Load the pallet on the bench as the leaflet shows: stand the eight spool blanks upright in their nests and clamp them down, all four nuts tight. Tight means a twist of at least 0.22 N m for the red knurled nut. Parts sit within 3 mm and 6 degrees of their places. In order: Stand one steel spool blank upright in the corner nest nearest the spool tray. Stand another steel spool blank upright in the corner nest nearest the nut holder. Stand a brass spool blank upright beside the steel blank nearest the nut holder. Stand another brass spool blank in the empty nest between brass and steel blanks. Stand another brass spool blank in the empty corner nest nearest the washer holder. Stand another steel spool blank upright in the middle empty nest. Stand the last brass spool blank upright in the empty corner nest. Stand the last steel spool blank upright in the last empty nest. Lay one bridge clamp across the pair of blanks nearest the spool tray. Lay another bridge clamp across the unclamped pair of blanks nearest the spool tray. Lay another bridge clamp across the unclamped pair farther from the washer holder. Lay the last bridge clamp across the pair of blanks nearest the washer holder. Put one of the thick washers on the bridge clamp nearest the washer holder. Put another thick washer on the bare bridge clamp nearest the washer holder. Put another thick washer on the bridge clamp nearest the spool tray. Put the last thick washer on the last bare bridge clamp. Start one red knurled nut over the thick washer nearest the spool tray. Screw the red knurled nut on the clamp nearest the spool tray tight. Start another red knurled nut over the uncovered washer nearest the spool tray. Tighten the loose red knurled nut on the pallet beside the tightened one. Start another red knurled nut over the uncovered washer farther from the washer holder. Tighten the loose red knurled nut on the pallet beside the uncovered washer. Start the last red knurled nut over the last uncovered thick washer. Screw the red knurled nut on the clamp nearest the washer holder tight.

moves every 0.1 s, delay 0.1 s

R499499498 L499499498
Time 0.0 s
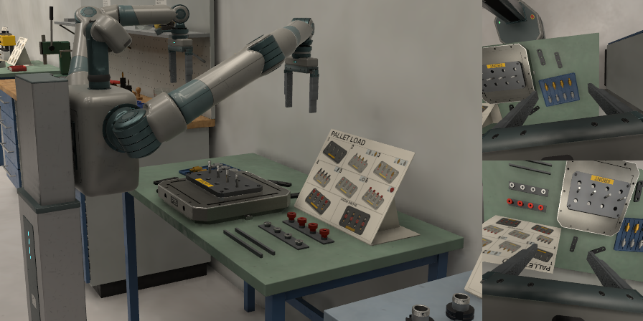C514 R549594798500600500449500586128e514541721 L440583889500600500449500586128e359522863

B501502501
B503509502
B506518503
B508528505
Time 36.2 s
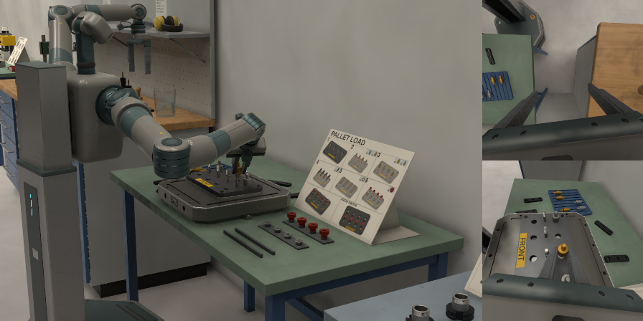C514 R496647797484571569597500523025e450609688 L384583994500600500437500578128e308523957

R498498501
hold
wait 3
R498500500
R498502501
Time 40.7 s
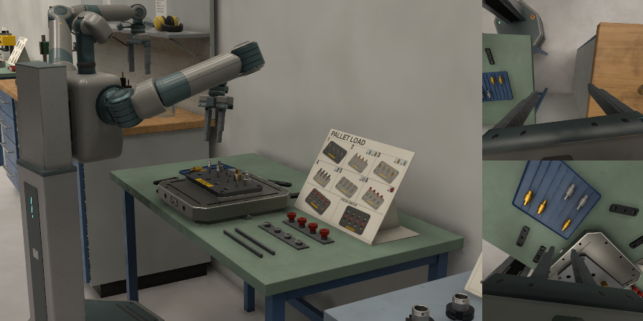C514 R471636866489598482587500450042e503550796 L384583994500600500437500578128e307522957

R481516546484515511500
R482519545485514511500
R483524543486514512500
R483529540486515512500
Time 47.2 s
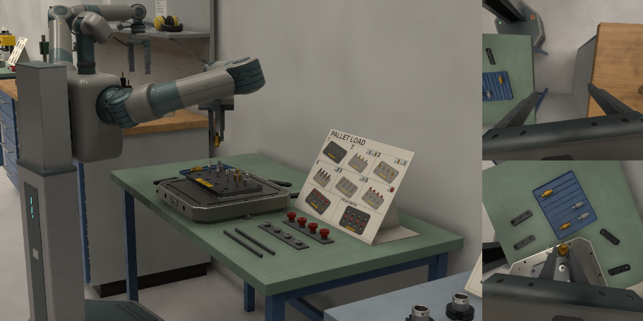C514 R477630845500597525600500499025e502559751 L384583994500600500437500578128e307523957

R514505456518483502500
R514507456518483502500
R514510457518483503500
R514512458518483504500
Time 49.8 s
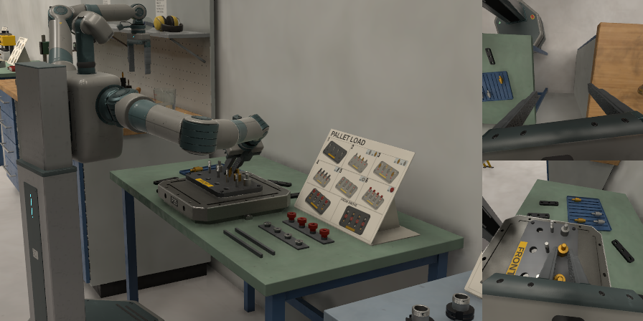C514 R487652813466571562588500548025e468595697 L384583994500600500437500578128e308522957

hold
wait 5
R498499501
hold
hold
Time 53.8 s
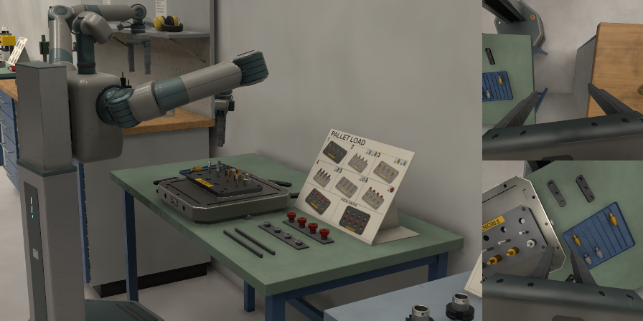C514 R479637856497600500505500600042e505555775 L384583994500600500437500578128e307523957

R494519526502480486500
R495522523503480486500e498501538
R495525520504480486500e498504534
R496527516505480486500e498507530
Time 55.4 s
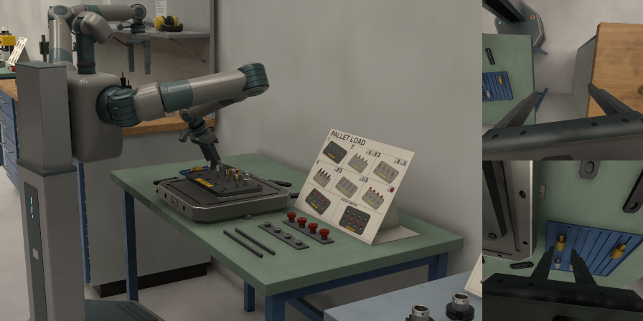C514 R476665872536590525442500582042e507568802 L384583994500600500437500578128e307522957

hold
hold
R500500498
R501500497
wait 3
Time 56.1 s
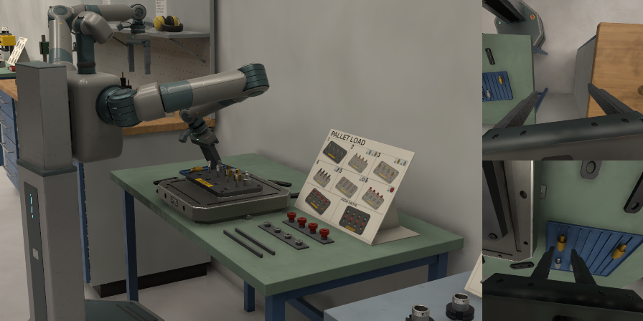C514 R476666871536590525442500582042e507568801 L384583994500600500437500578128e307522957

R500499499
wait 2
R501506498
R503513496e502509499
R503518496e502512501
R502517497
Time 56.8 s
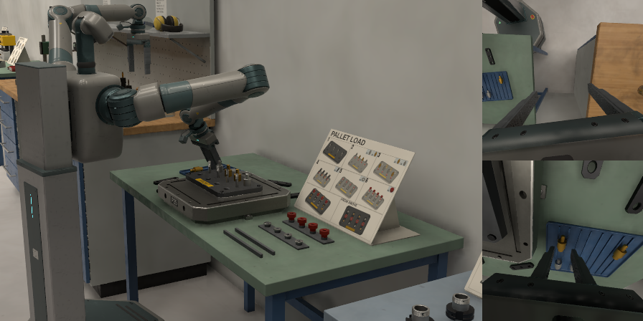C514 R477667871536590525442500582042e508570801 L384583994500600500437500578128e307523957

R501516498
R500514498
R499511498
hold
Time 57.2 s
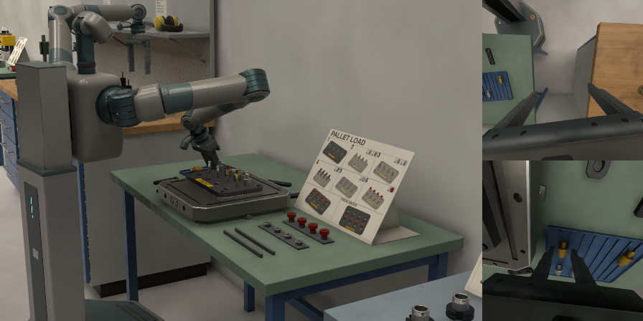C514 R477673870536590525442500582042e508574802 L384583994500600500437500578128e307522957

hold
hold
R500499499
R500499499500501500460
R500499499500501500460
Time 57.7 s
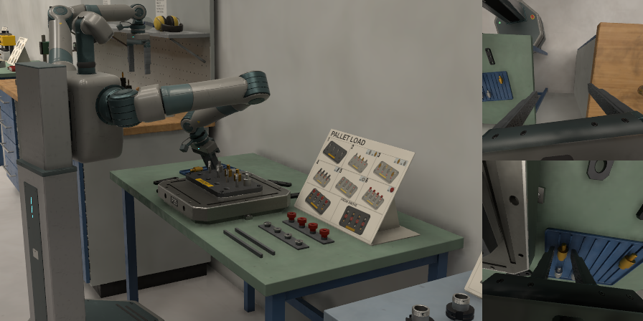C514 R477674870536590525442500582042e508575802 L384583994500600500437500578128e307522957

R500499499500500500463
hold
hold
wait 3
R500488499499502501500
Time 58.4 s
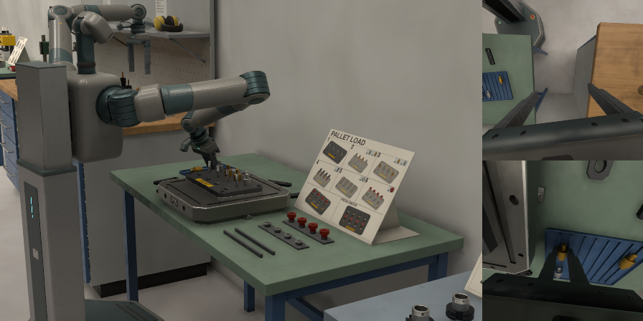C514 R477674870536590525442500582025e508575802 L384583994500600500437500578128e307523957

R500476498498504503500
R501464496496508507500
R500457493494511511500
R501452490492514514500e494460479
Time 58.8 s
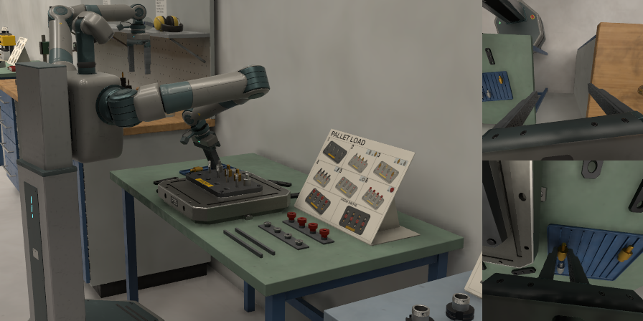C514 R478667870533592521447500585025e508570801 L384583994500600500437500578128e307522957

R501451486492516516500e494463474
R501452480492517516500e496470468
R501454475493517517500e497478463
R501458469494517518500e498485456
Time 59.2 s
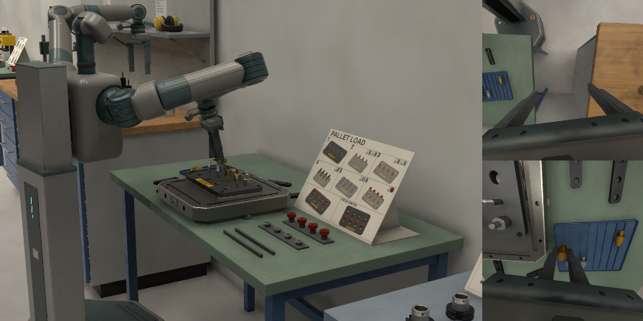C514 R478652865519598508463500593025e506558793 L384583994500600500437500578128e307523957

R503462465495517518500
R503466461495516518500
R504470458496516518500
R504474455496516519500
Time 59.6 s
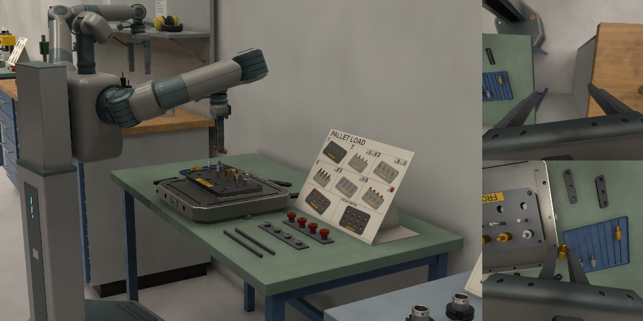C514 R479640854500600501480499598025e505554777 L384583994500600500437500578128e307523957

R505477453497517519500
R505481451498517519500e493517438
R505484450499517518500
R505487449500517518500
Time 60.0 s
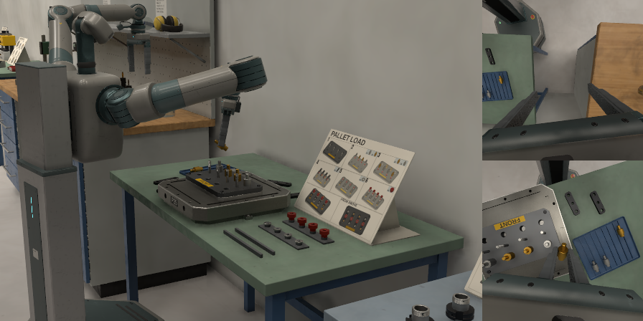C514 R480633839479598500499499600025e504558757 L384583994500600500437500578128e307522957

R504489449501516519500
R505492449502516519500
R505494449503517519500
R505496449503517518500
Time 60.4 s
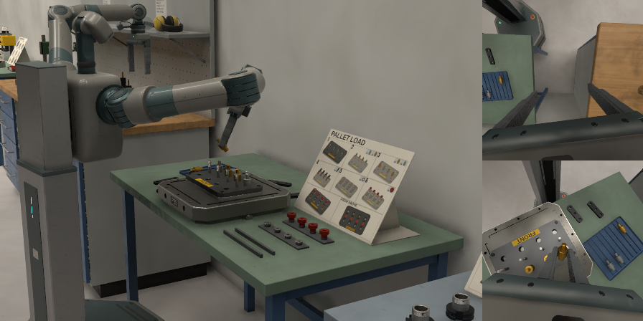C514 R482630823460591508518499598025e498567736 L384583994500600500437500578128e307522957

R504498448504517518500
R504501449505516518500
R504503449506516517500
R504505449507516517500
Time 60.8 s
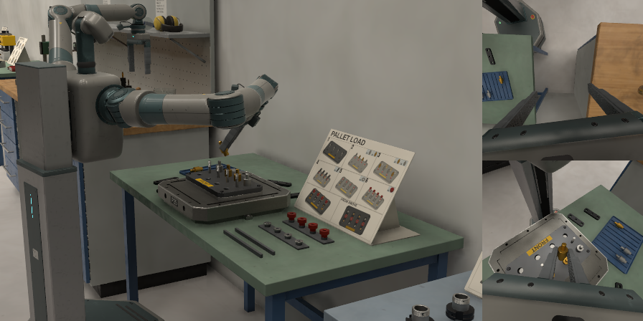C514 R483630807445581522537499593025e488580716 L384583994500600500437500578128e307522957

R505507449507516517500
R504509450508516516500e455534459
R504512451509516516500e456534464
R504515452510517515500e454535467
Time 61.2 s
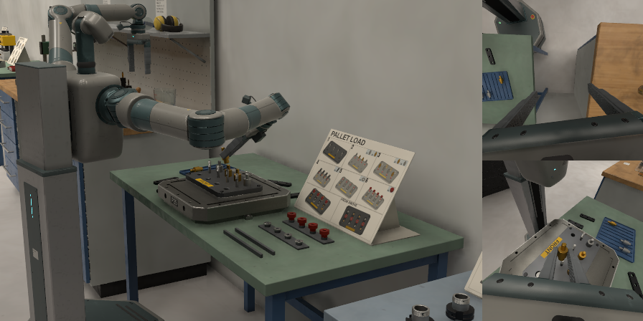C514 R485633790437567540553500585025e473591701 L384583994500600500437500578128e307522957

R504520454510516515500
R503528461511516514500
R501535470510514512500
R500529481507510508500
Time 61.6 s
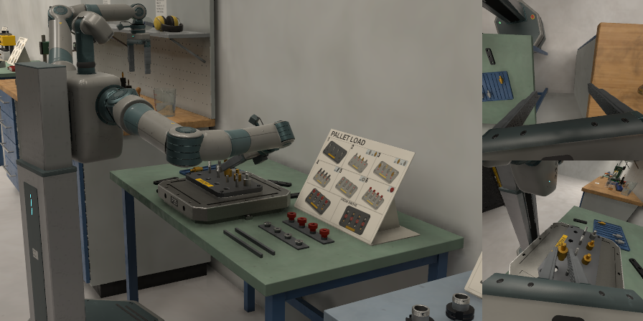C514 R486640776437550559568500573025e459602691 L384583994500600500437500578128e308522957

R500519491
hold
hold
hold
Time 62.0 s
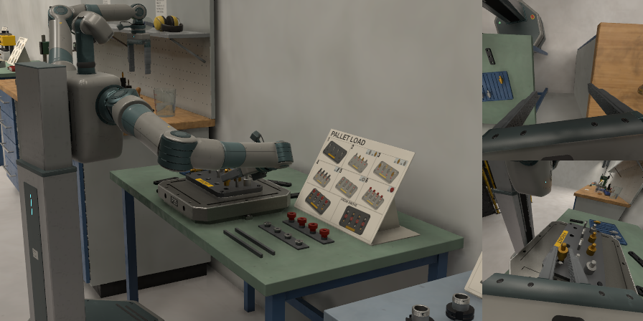C514 R486646773438544565573500569025e454604689 L384583994500600500437500578128e308522957

hold
hold
hold
R498498500
R498498501
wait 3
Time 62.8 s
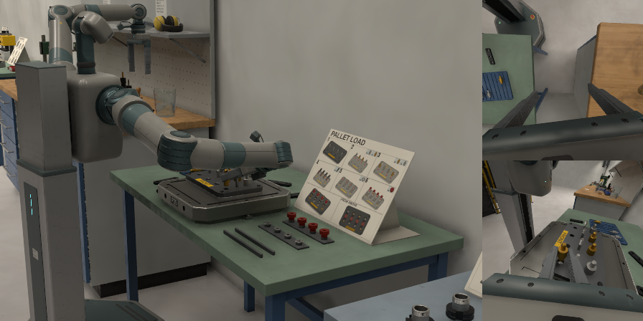C514 R486646773438544565573500569025e454604689 L384583994500600500437500578128e308522957

R498502500
R498506500
R498509500
R498511500
R499512500e503495501
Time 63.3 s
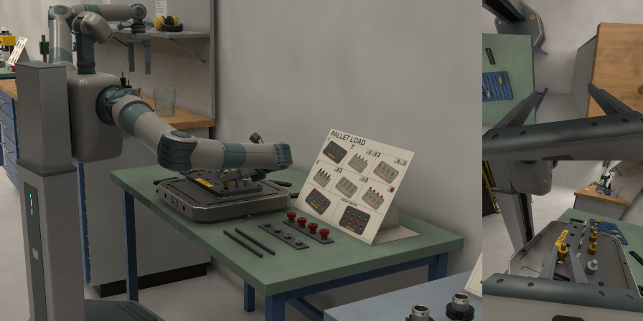C514 R486648773438544565573500569025e454604689 L384583994500600500437500578128e308522957

R499512499e506491502
R498511500e504492501
Re503495501
hold
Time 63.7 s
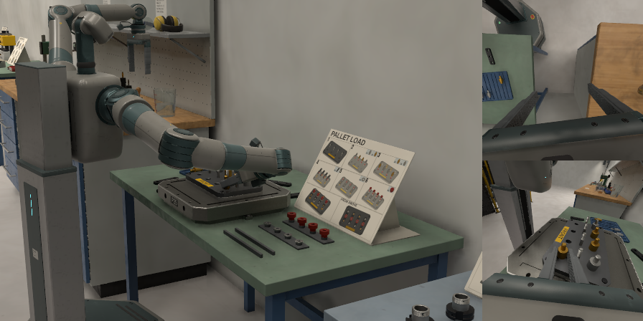C514 R486652773438544565573500569025e455602689 L384583994500600500437500578128e308523957

R498499500
hold
hold
R498499500500500500511
hold
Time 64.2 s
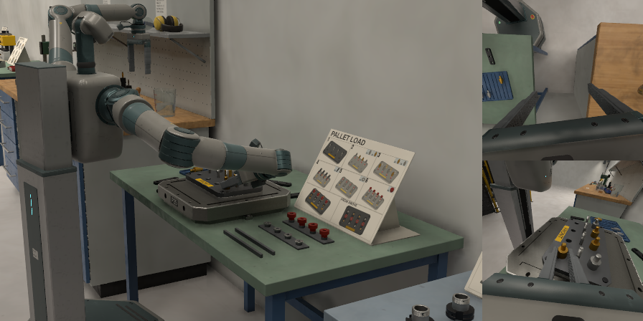C514 R486653773438544565573500569025e455602689 L384583994500600500437500578128e308522957

hold
hold
hold
hold
R499485500
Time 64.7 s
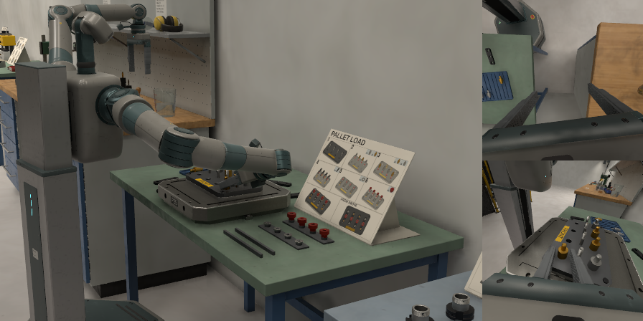C514 R486653773438544565573500569036e455602689 L384583994500600500437500578128e308522957

R499472502
R500464509497496497500
R500464519494492493500
R501472531490488489500
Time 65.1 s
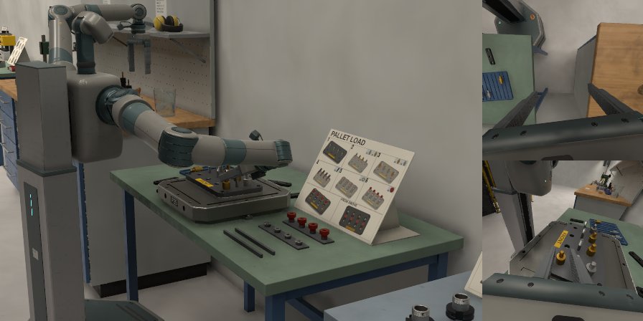C514 R486645775438546564571500570036e455601689 L384583994500600500437500578128e308522957

R502479541490486486500
R502488546488485485500
R502493547489484484500
R503496547490484483500
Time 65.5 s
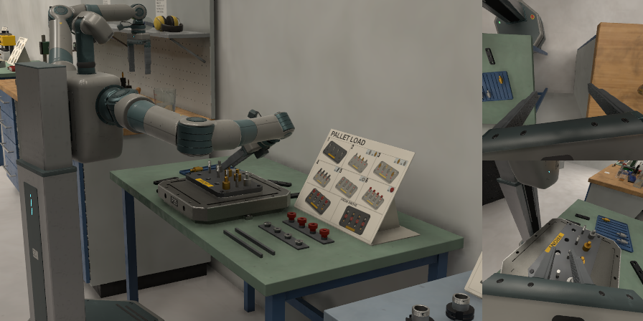C514 R487639787437562547560500580036e466595695 L384583994500600500437500578128e308522957

R503498547490484482500
R503499548491484481500
R502499549492484481503e542467551
R502500548493484481500e539468553
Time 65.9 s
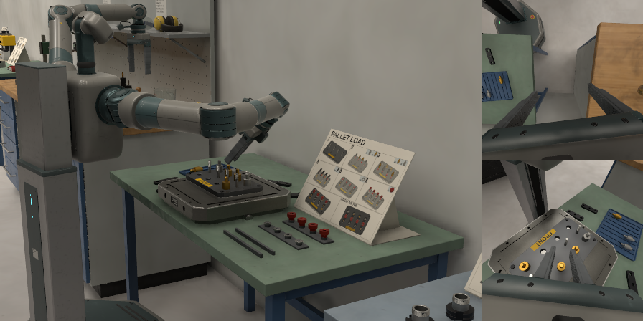C514 R489639802444578527544500590036e482587709 L384583994500600500437500578128e308522957

R502500548494484481500e536468556
R503501547495484480500e532468558
R503502548496485480500
R503503548496485480500
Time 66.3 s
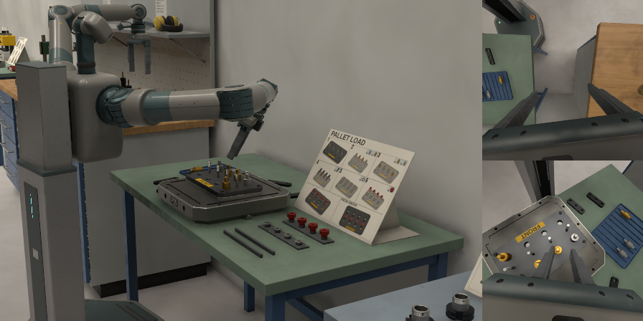C514 R490639818458590511527500596039e494576726 L384583994500600500437500578128e307522957

R502504548497484479500
R503504547498484479500
R502505547499484479503
R503506547500484480500
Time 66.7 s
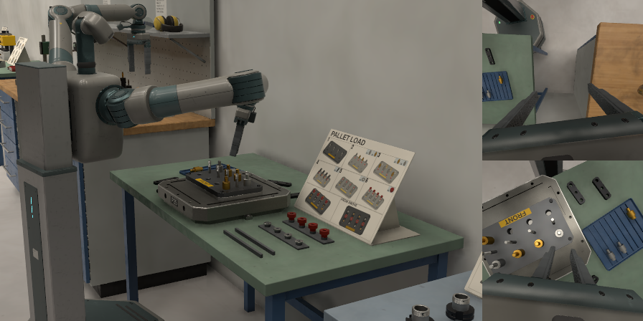C514 R492641833479598501509500600039e502567745 L384583994500600500437500578128e307522957

R503507548501484480500e509481558
R503507547503484480500e505482557
R503508547503484479500
R503508546504484479500
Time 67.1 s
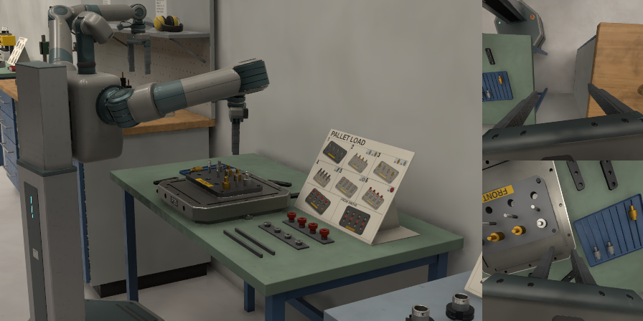C514 R493643849501600500491500600042e506561764 L384583994500600500437500578128e307522957

R502510546505483480500
R502511546506483480500
R503513545507483481500
R503515545508484481500
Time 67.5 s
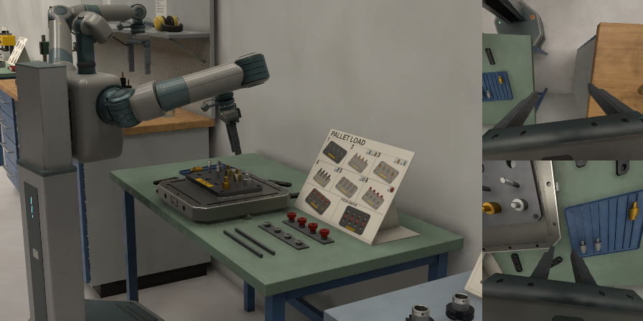C514 R495647864523597506473500596042e507558781 L384583994500600500437500578128e307522957

R503517544509484481500
R503521542509484481500
R502525538510484482500
R502532531510484483500e503530526
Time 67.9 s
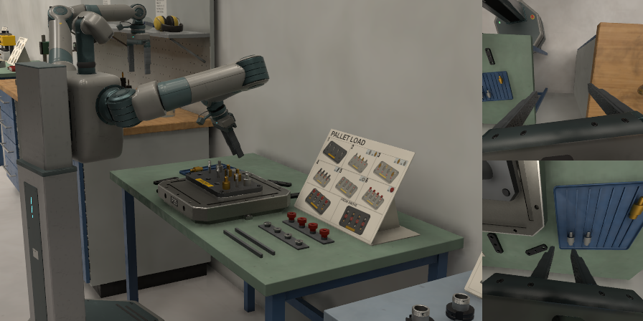C514 R496653878541589519456500590042e507561794 L384583994500600500437500578128e307522957

R501537523510485485500e504534519
R500531513508490489500
R499520506
hold
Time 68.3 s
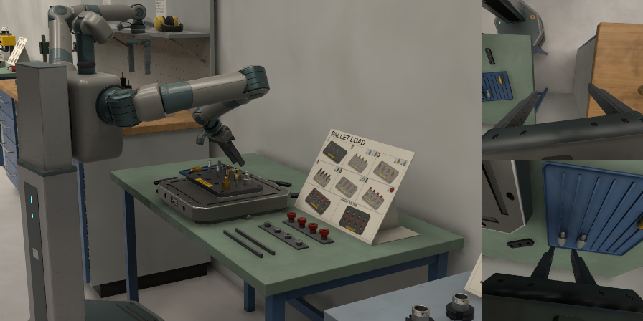C514 R497663886550580534444500583042e508570801 L384583994500600500437500578128e307523957

hold
hold
hold
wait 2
R501499497
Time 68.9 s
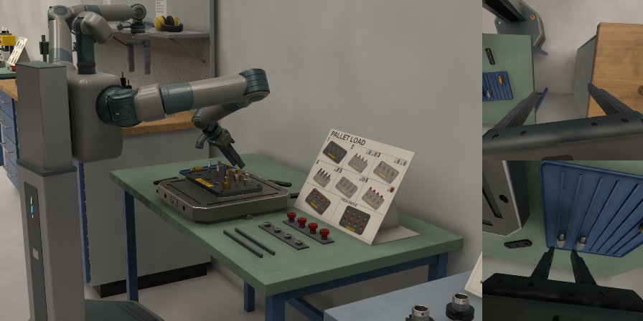C514 R497665886551579535443500582042e508573802 L384583994500600500437500578128e307523957

hold
R501500497
hold
hold
